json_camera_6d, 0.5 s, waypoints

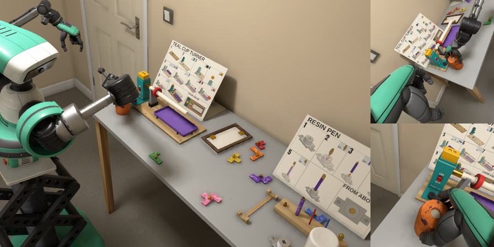R -331 -121 1762, -29 59 75, 74 -37 57, 65, tips 15 8 124, 21 87 126, 4 89 125, -12 84 122, -27 86 109. L -545 -362 1659, -7 80 60, -99 1 -13, 37, tips 15 -11 124, 15 -82 125, 6 -43 74, -10 -40 66, -21 -39 59. Base. Camera 1068, 6 -79 -61
{"right": {"position": [-0.331, -0.121, 1.762], "rotation": [-0.614, -0.718, 0.330, 0.735, -0.367, 0.570], "gripper": 0.065, "thumb": [0.015, 0.008, 0.124], "index": [0.021, 0.087, 0.126], "middle": [0.004, 0.089, 0.125], "ring": [-0.012, 0.084, 0.122], "little": [-0.027, 0.086, 0.109]}, "left": {"position": [-0.545, -0.362, 1.659], "rotation": [0.109, 0.603, -0.791, -0.992, 0.011, -0.128], "gripper": 0.037, "thumb": [0.015, -0.011, 0.124], "index": [0.015, -0.082, 0.125], "middle": [0.006, -0.043, 0.074], "ring": [-0.010, -0.040, 0.066], "little": [-0.021, -0.039, 0.059]}, "base": [0.000, 0.000, 0.000]}

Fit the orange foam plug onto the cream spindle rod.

{"right": {"position": [-0.324, -0.141, 1.747], "rotation": [-0.614, -0.718, 0.329, 0.735, -0.367, 0.570], "gripper": 0.049, "thumb": [0.015, 0.013, 0.124], "index": [0.021, 0.085, 0.126], "middle": [0.004, 0.086, 0.125], "ring": [-0.012, 0.083, 0.122], "little": [-0.027, 0.084, 0.109]}, "left": {"position": [-0.545, -0.362, 1.658], "rotation": [0.109, 0.603, -0.791, -0.992, 0.011, -0.128], "gripper": 0.037, "thumb": [0.015, -0.010, 0.124], "index": [0.015, -0.082, 0.125], "middle": [0.006, -0.043, 0.073], "ring": [-0.010, -0.040, 0.065], "little": [-0.021, -0.039, 0.059]}, "base": [0.000, 0.000, 0.000]}
